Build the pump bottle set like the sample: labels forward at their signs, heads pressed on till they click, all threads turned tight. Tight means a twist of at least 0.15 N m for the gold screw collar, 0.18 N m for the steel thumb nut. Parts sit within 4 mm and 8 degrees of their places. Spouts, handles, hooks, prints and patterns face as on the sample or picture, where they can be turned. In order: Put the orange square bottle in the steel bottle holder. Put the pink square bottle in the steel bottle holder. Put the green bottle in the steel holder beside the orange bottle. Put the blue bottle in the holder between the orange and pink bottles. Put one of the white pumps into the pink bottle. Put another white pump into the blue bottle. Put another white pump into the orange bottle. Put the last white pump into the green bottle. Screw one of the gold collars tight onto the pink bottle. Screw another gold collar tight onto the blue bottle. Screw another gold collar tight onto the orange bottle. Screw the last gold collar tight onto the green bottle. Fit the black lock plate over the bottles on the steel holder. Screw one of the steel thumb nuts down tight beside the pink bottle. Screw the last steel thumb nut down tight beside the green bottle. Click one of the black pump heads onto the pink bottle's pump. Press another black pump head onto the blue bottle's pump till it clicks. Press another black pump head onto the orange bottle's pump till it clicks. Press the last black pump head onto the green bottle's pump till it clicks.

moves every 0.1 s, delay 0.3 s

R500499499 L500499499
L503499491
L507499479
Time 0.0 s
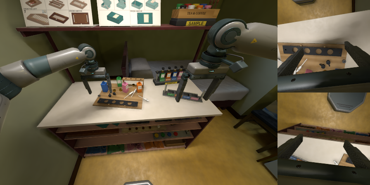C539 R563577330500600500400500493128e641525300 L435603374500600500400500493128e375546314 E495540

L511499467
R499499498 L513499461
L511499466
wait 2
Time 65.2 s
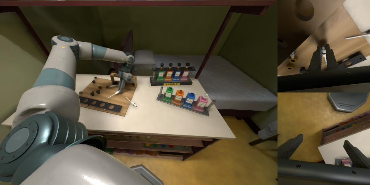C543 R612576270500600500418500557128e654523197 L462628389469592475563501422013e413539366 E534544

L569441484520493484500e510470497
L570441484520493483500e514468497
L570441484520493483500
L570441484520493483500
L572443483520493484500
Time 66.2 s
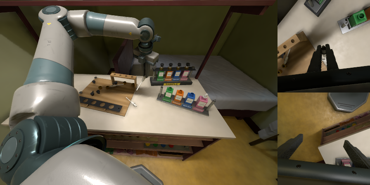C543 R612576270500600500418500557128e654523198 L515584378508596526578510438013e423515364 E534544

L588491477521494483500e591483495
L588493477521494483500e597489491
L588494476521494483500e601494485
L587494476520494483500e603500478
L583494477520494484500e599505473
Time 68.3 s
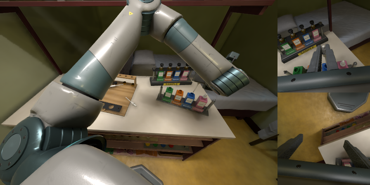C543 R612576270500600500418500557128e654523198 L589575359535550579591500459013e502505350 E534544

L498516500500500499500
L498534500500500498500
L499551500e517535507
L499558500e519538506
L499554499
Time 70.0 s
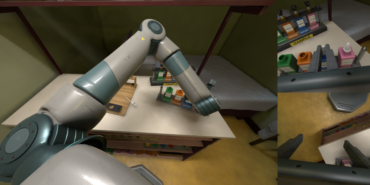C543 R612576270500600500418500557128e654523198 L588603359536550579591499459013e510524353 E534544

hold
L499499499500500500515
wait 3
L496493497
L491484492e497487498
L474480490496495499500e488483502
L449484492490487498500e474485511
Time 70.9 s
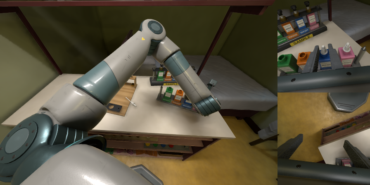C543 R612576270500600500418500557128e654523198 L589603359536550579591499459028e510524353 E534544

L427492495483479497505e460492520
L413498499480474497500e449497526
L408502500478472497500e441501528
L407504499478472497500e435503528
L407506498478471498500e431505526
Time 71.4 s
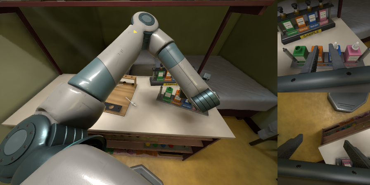C543 R612576270500600500418500557128e654523198 L573598357526558577596493473033e503519356 E534544

L407509497477471498500e424508524
L408515497477471498500e419514521
L410522496477471497500e414520518
L414532496477471497500
L420542495477471497500
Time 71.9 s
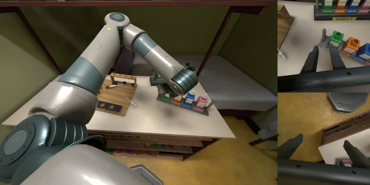C543 R612576270500600500418500557128e654523198 L537600357502579561598486514033e477520367 E534544

L429547494479472498500
L438546494481475498500
L453540495484480498500
L468532497488485499500e461523496
L482522498493491499500
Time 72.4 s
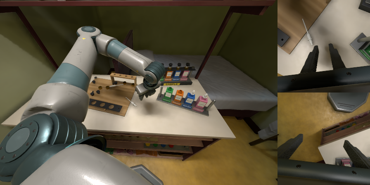C543 R612576270500600500418500557128e654523197 L505615355488594532584493553033e444531372 E534544

L492512499
L497505500499498500500
hold
hold
hold
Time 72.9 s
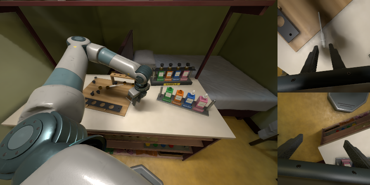C543 R612576270500600500418500557128e654523198 L495626355485597517574500567033e428540371 E534544

hold
hold
L500499499
L500499498
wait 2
L500500499
hold
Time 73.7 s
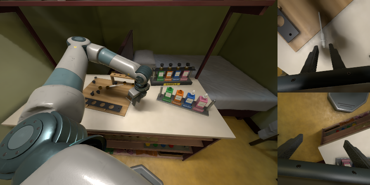C543 R612576270500600500418500557128e654523198 L495626355485597517574500567033e427541371 E534544

hold
L498509501499500499500
L496519503
L495526504
L495527504499500499500
L497520503
L498512501
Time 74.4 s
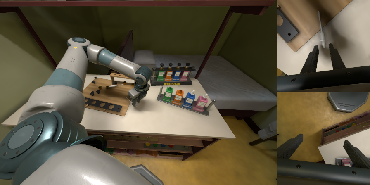C543 R612576270500600500418500557128e654523198 L495628355485598516574500567033e427542372 E534544

hold
hold
hold
L499499500500500500467
hold
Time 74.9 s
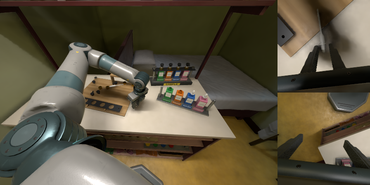C543 R612576270500600500418500557128e654523198 L494636356486598515574500567033e426547371 E534544

hold
hold
hold
hold
L501486499500499499500
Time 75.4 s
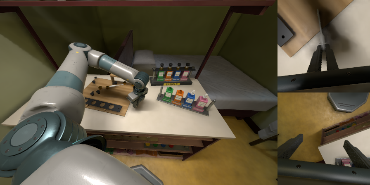C543 R612576270500600500418500557128e654523198 L494636356486598515574500567013e425547371 E534544

L505471499498499497500e495483497
L517454499493497490500e481478494
L530443500487495482500e472480490
L540437500483494476500e468484488
L545435501481493473500e470489488
L548433502481493472500
L549432502480493471500
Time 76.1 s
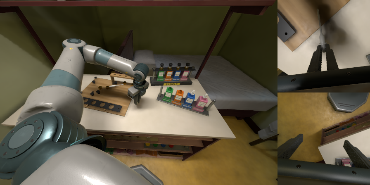C543 R612576270500600500417500557128e654523198 L498625356494599509572498569013e421542370 E534544

L551432503480493471500
L552433503480493471500
L557438505480492471500
L563445506480492471500
L570456508480492471500e518516509
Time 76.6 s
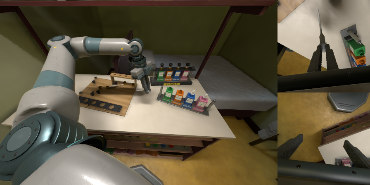C543 R612576270500600500418500557128e654523198 L517599357531594483563493577013e411539366 E534544

L575467510481493471500
L578477511481492471500
L578485512481492471500
L572490511482492473500
L563494510484493476500
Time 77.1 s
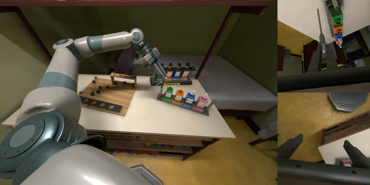C543 R612576270500600500418500557128e654523198 L543578360565567465552494585013e416543368 E534544

L546500507487495482500
L530506504491496487500
hold
L506504499
hold
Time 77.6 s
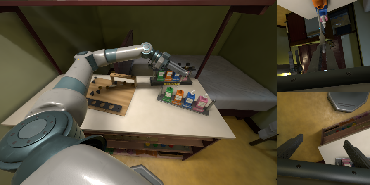C543 R612576270500600500418500557128e654523197 L570573364586532460543498590013e429559372 E534544

hold
hold
hold
L499516499499500499500
L499534499499500498500
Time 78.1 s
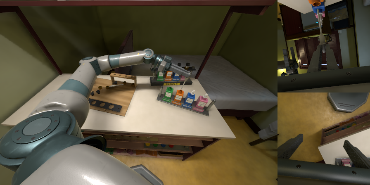C543 R612576270500600500418500557128e654523197 L574575365589524461541500591013e431565372 E534544

L499551499499500497500
L499558500
L499555499
L499546499
L499534498
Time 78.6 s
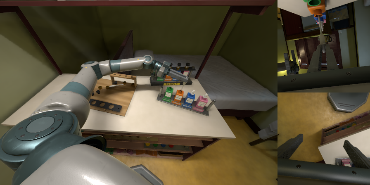C543 R612576270500600500418500557128e654523198 L574586365589522460541500591013e431571371 E534544

L499524499
L499514499
hold
hold
hold
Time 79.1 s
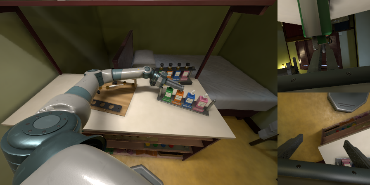C543 R612576270500600500418500557128e654523197 L574602365589522460541500591013e432583368 E534544

L500500499500500501515
hold
hold
hold
L497497500
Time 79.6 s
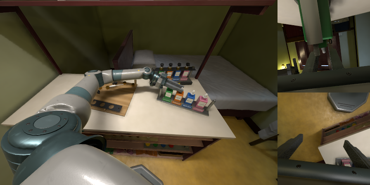C543 R612576270500600500418500557128e654523198 L574603365589522460541500591028e432584368 E534544

L490490503
L478482507501499501500
L456483513502495504500
L435488518503491508505
L420496522503488512500
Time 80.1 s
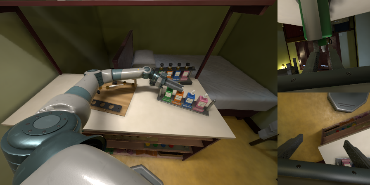C543 R612576270500600500418500557128e654523197 L573602365589522460541500591028e431583368 E534544

L413500523503487513500
L411502523503487514500
L411503522503486514500
L411503522503486515500
L411503522503486515500
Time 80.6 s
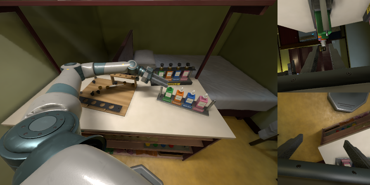C543 R612576270500600500418500557128e654523197 L546599373590535474528501596033e408570364 E534544

L411503523503486515500
L410503523503486514500
L410503523503486514500
L409502523503486515500
L409503522503486515500
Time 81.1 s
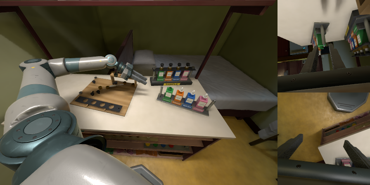C543 R612576270500600500418500557128e655523198 L510600383584553493508500600033e382557348 E534544

L409504523504486515500
L410509522504486515500
L411515522503485515500
L414526521503485515500e481494468
L418535520503486515500
